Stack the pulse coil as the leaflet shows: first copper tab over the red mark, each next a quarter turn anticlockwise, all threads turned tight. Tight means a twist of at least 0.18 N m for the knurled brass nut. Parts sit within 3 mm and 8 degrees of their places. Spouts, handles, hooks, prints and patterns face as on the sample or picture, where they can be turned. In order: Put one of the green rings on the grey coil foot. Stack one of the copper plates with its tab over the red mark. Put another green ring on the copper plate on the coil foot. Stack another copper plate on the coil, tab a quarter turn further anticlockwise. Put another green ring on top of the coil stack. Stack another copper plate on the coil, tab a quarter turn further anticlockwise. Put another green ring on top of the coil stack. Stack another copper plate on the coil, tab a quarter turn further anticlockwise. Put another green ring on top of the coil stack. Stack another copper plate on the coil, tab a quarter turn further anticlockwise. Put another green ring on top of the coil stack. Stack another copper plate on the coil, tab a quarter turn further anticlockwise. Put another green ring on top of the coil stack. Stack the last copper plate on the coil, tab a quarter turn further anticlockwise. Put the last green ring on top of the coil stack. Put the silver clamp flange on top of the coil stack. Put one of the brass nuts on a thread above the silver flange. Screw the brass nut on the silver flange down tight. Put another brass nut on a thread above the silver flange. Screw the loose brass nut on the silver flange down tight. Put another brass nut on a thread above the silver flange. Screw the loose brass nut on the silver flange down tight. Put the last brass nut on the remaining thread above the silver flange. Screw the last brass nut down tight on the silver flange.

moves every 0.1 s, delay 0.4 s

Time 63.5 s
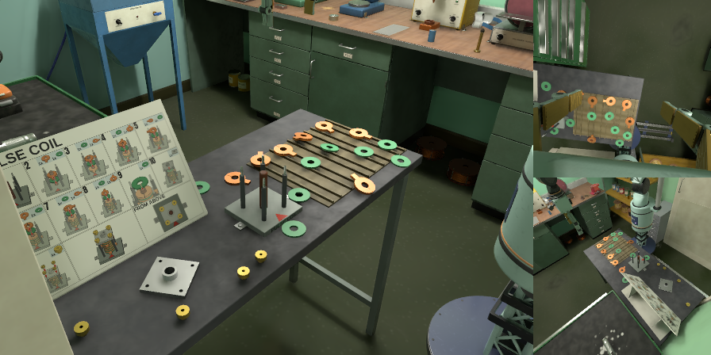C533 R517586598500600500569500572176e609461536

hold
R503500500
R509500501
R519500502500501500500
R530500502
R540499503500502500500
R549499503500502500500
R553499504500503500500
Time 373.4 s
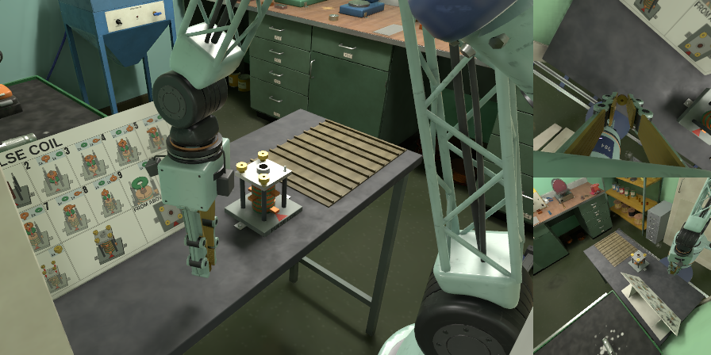C533 R470649412498600498521502598023e532468380

R521478536502469498500
R521482535502469498500
R521487535502469499500
R522491535502470499500
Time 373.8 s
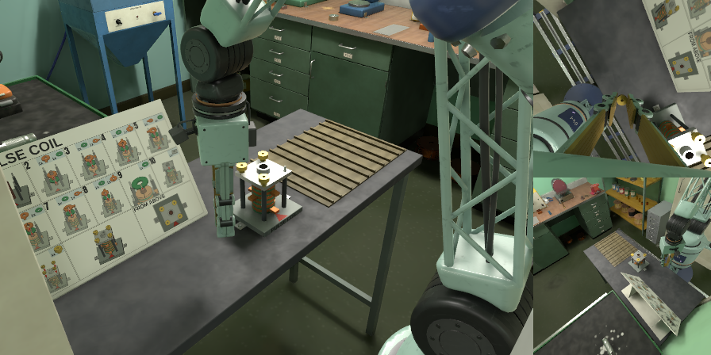C533 R479637426498600499475501597023e544466379

R522495536502470499500
R522498535503469498500
R522500535503468498500
R521500536502468498500
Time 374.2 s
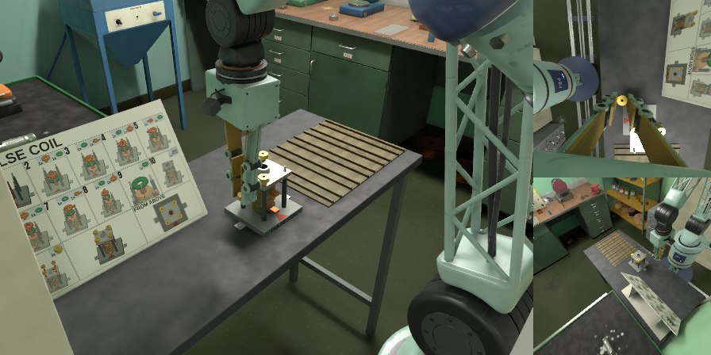C533 R488629441499600498434501575023e550465380

R522500537502468498500
R521500536502469499500
R520501532502471499500
R516503526502477499500
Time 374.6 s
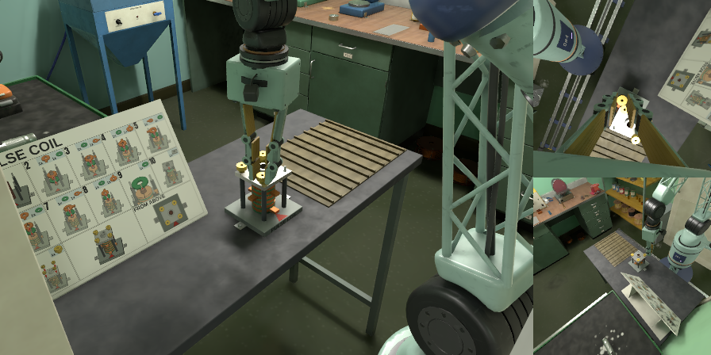C533 R498627456498600499407499538023e552466385

R511504518502484498500
R506505510502491498500
R502505504
hold
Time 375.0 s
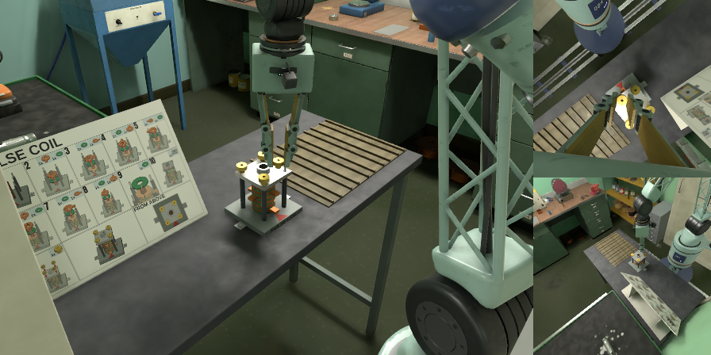C533 R507627471499600498400498492023e552467393

hold
hold
hold
R500502501
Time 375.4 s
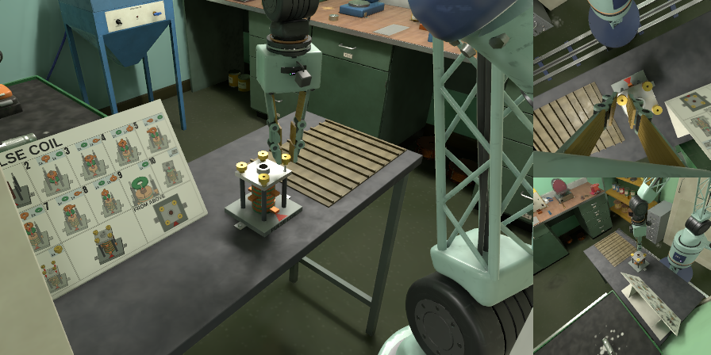C533 R510629476500600499403500477023e551468397

R500504501
R500505500
R500505500
R500506500
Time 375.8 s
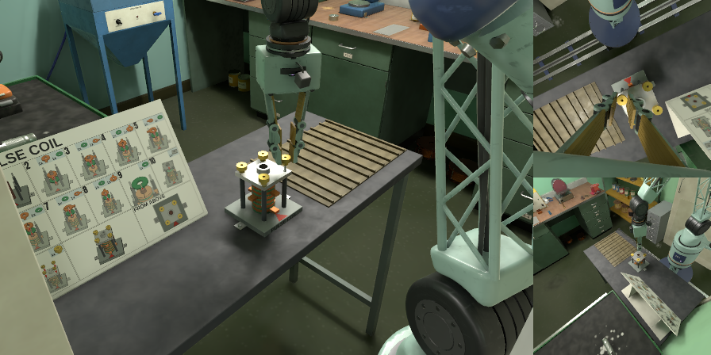C533 R510629476500600500403500477023e551468396

R500507500
R500506500
R500504500
R500502500
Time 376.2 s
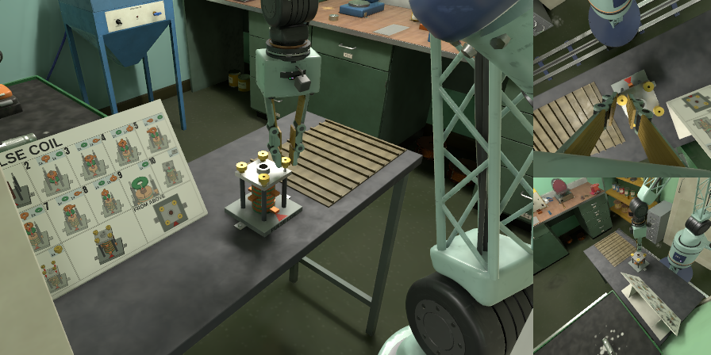C533 R510632476500600500403500477023e551468398

R500503500500500500500
hold
hold
R500503501500508500500
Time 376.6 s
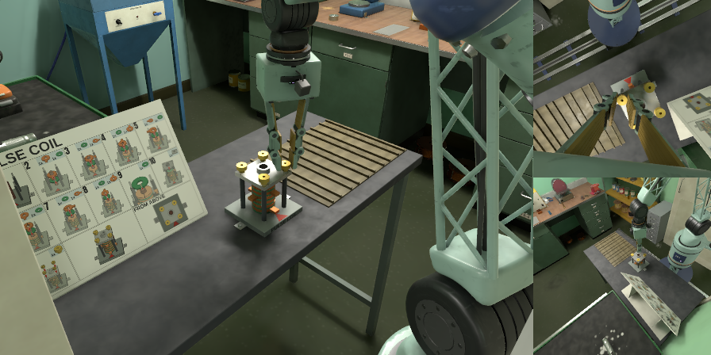C533 R510634476500600500403500477023e550469399

R500504501500517500500
R500504501500528500500
R500504501500536500500
R500504501500540500500
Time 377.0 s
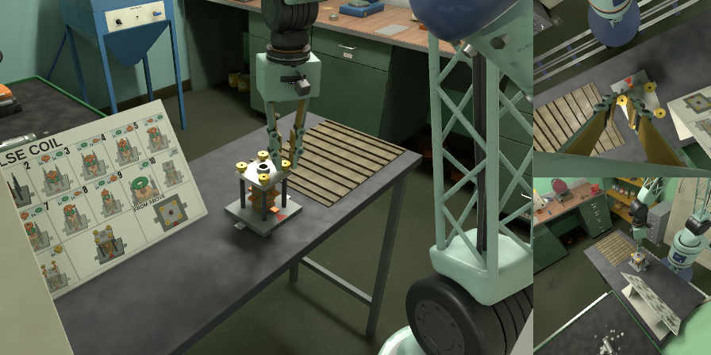C533 R510634476500600500402500478023e550469399

R500504501500541500500
R500504501500541500500
R500504500500541500500
R500504500500542500500
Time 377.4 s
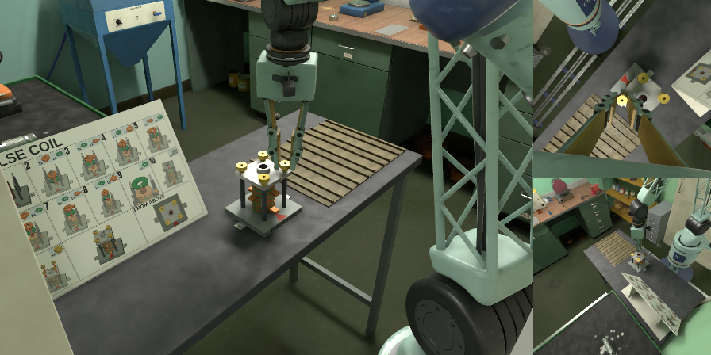C533 R510634476500600500403500522023e550469399

R501504500500542500500
R501504500500541500500
R501504500500541500500
R501504500500541500500
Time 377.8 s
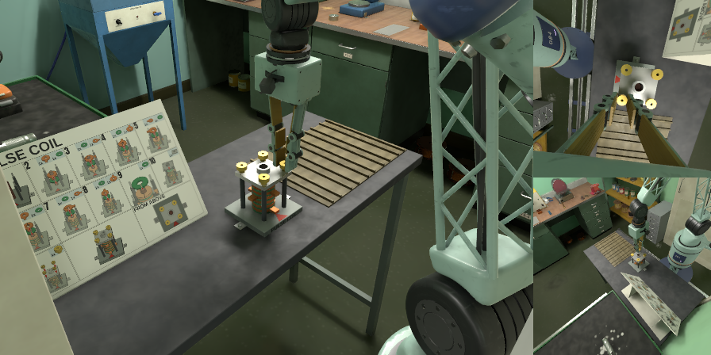C533 R510634476500600500433500574023e550469399

R501504500500541500500
R501504500500541499500
R501504500500542500500
R501504500500542500500
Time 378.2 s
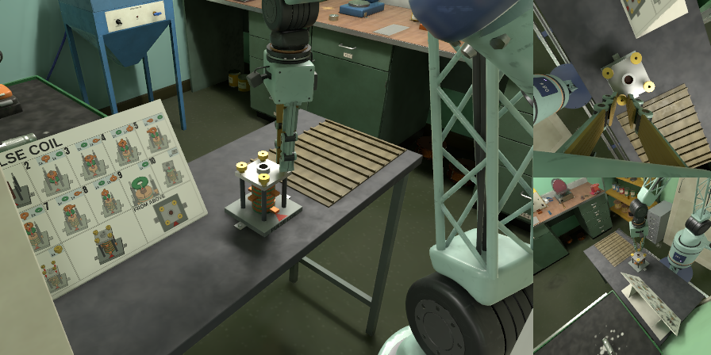C533 R510634476500600500488500599023e550469399

R501504500500541499500
R500504500500541499500
R500504500500541500500
R501504500500541500500
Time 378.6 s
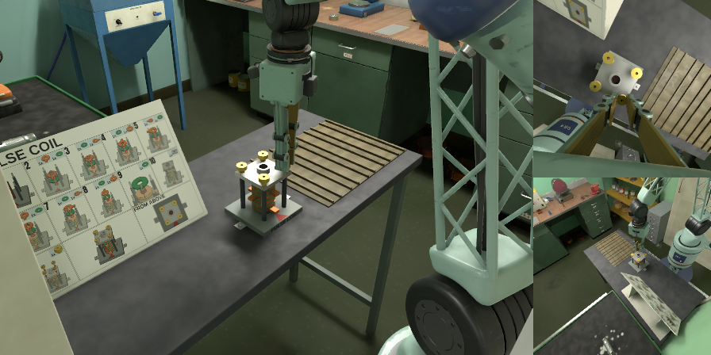C533 R510634476499600500548500588023e550469399

R501504500499542500500
R500504500499542500500
R500504500500541500500
R500504499500541500500
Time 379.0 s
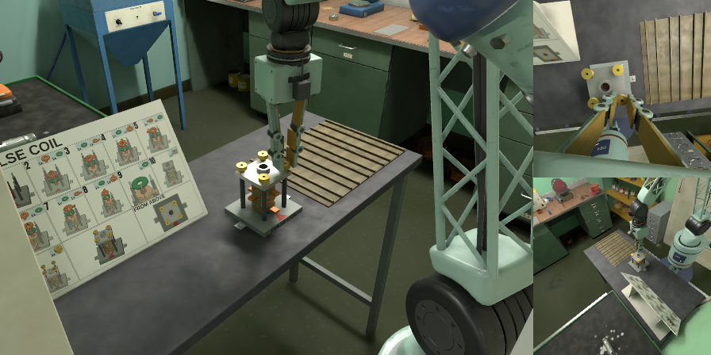C533 R510634476500600500589500545023e550469399

R500504500499541500500
R500504500500541500500
R500504500500541500500
R500504500500541500500
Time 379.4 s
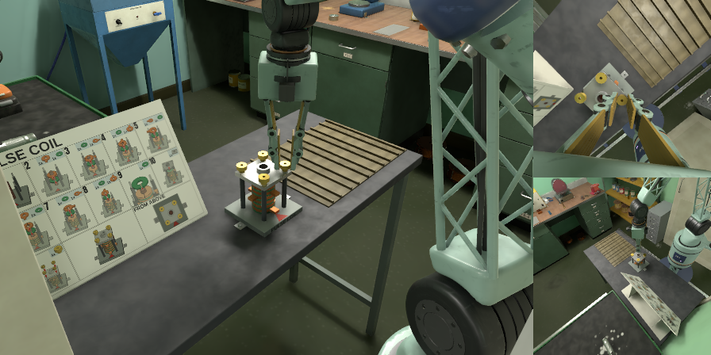C533 R510634476500600500599500485023e550469399

R500504500500542500500
R500504500500542500500
R500503500500541500500
R500503500500541500500
